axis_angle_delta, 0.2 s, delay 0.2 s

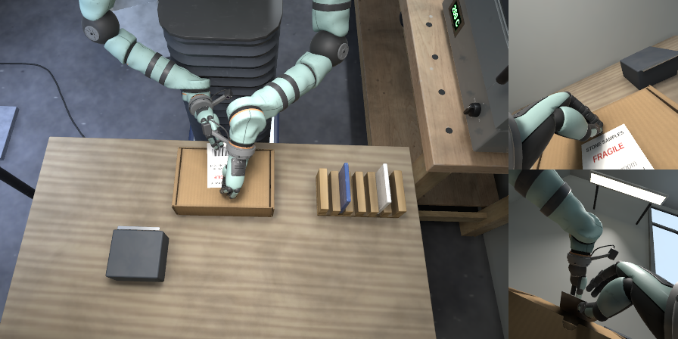R 393 14 111, 83 45 -33, 42 -10 90, 20, tips 13 21 104, 17 53 105, 3 53 105. L 503 29 87, 7 -34 -94, -98 -20 0, 0, tips 12 -37 104, 16 -42 105, 3 -39 102. Camera 822 108 977, -39 -1 -92, -4 100 1

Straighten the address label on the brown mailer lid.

right position: 0.1 0.0 -0.1; rotation: 0.79 -0.34 -0.51 0.1; gripper: 1.7; thumb: 0.1 0.2 0.0; index: 0.0 0.0 0.0; middle: 0.0 0.0 0.0
left position: 0.0 0.0 -0.2; rotation: -0.69 0.65 0.32 0.1; gripper: 0.0; thumb: 0.3 -1.5 -0.6; index: 0.0 1.1 -0.4; middle: 0.0 0.1 0.0
